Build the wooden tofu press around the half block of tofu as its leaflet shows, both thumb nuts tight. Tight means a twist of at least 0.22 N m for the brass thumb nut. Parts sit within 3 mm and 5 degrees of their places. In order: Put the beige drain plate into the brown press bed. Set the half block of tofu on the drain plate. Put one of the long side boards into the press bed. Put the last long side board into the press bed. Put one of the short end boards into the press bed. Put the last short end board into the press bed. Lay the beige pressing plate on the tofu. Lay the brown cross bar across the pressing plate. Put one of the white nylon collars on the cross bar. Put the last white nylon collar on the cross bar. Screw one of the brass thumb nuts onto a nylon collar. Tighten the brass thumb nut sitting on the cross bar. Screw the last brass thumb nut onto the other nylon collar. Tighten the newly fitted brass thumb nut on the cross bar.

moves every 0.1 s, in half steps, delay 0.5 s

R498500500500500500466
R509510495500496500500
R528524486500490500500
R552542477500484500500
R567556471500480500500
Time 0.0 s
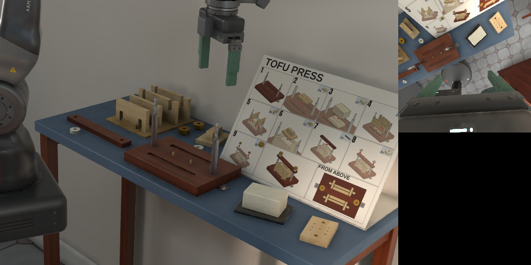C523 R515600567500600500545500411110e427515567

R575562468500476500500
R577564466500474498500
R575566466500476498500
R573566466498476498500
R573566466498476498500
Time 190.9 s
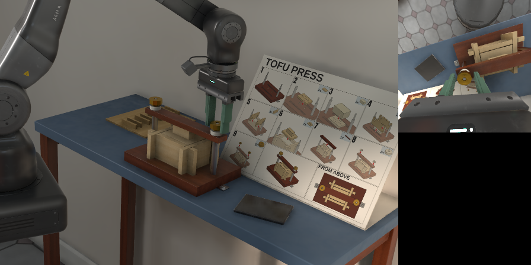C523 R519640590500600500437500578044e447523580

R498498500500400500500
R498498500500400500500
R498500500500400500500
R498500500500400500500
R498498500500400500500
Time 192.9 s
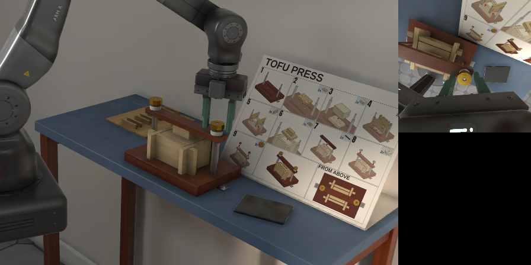C523 R519640590499600500598501480044e448523580

R498498500500442500500
hold
R498498500500498500500
R498498500500500500460
R498500500500500500460
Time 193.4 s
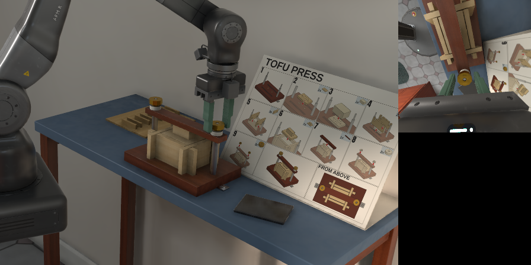C523 R519640590500600500573500569044e447523580

R498500500500500500460
hold
R498498500500500498468
hold
R498498500500508500500
R498498500500544500500
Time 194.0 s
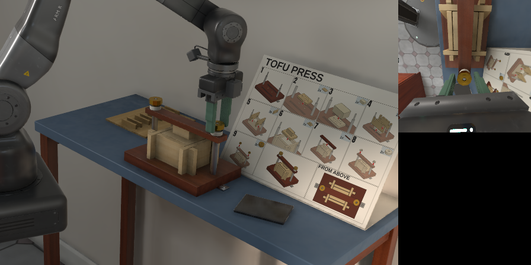C523 R519640590500600500560500580044e448523580

R498498500500584500500
R498498500500600500500
R498498500500602500500
R498498500500604500500
R498498500500604500500
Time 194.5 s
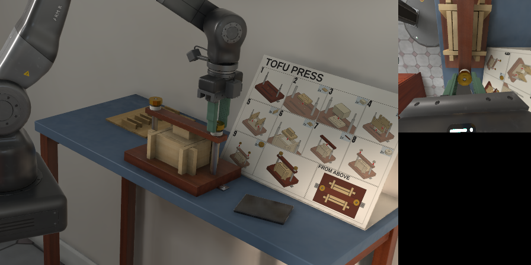C523 R519640590500600500562501579032e448523580

R498498500500602500500
R498498500500602500500
R498498500500604500500
R498498500500604500500
R498498500500602500500
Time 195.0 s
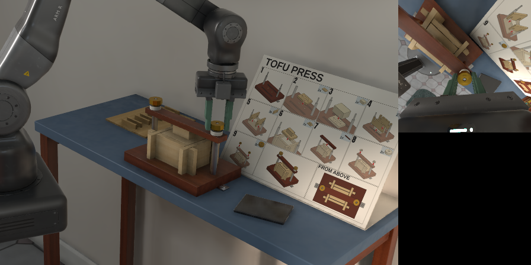C523 R519640590500600500600500500032e448523580

R498498500500602500500
R498498500500604500500
R498498500500604500500
R498498500500604500500
R498498500500602500500
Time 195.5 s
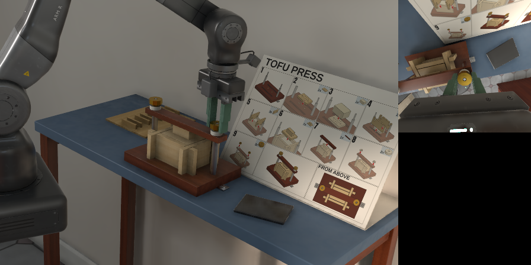C523 R519640590500600500555500416032e448523580

R498498500500602500500
R498498500500600500500
R498498500500586500500
R498498500500570500500
R498498500500562500500
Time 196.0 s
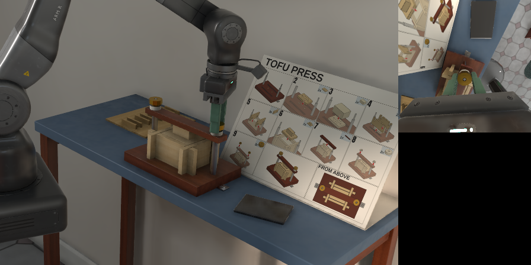C523 R519640590500600500460500409032e448523580

R498498500500560500500
R498498500500560500500
R498498500500558500500
R498498500500542500500
R498498500500526500500
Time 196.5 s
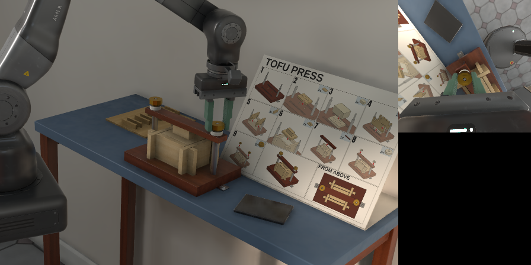C523 R519640590500600500404500470032e447523580

R498498500500514500500
R498498500500508500500
hold
hold
R498498500500502500512
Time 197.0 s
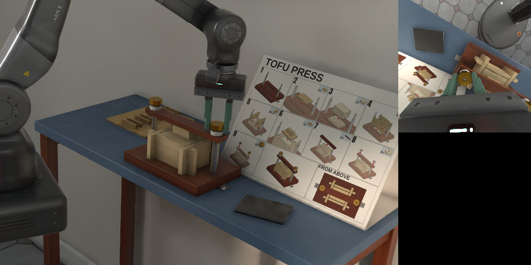C523 R519640590500600500402500520032e447523580

hold
hold
hold
hold
hold
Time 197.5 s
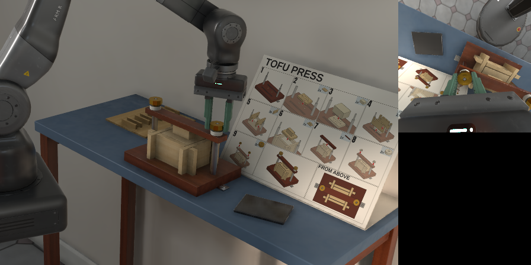C523 R519640590500600500403500526032e448523580

R498478500
R496454499500500500526
R486438496
R475434494
R461436491
R451442489
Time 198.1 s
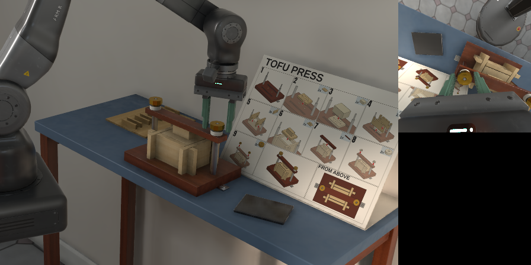C523 R519639590500600500404500527044e448523580

R447446487
R449452487
R459462490
R471474494
R486486496
